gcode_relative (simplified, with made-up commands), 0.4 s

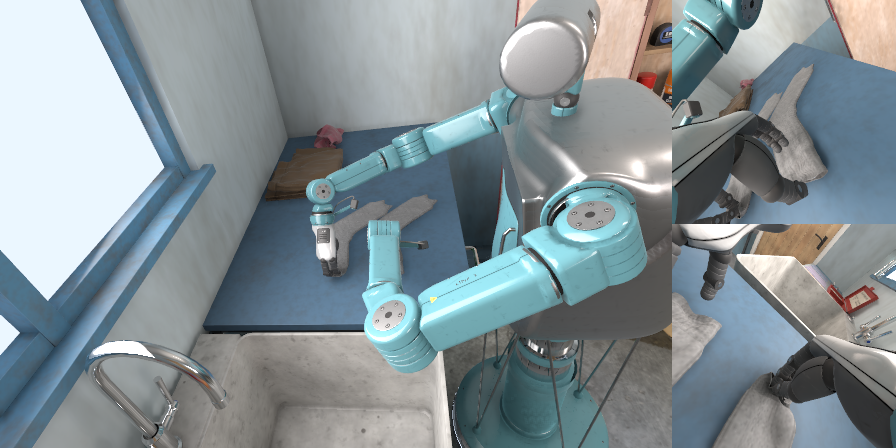R 551 -46 871, 0 -7 -100, -5 100 -7, 0, tips 14 43 124, 21 50 125, 4 50 125. L 401 -68 892, 2 -8 -100, -26 96 -8, 58, tips 15 -10 124, 21 -83 125, 4 -83 126. Base. Camera 271 699 1634, 25 -75 -61, -97 -18 -17

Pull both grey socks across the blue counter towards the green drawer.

T1 G91 G1 X-0.2 Y1.7 Z1.6 A0.8 B0.0 C0.5 S60.4
T1 M100 (thumb) -1.7 -43.5 5.6
T1 M100 (index) -0.1 33.4 2.3
T1 M100 (middle) -0.3 28.9 2.1
T2 G91 G1 X1.1 Y1.0 Z10.7 A0.7 B0.1 C-0.8 S57.9
